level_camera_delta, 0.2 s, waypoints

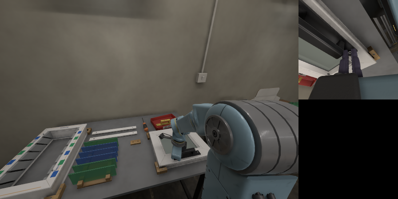R 148 494 382, 1 100 0, -34 1 -94, 7. Camera 558, 0 40 92, 100 0 0

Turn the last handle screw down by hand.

R501500500501550501493
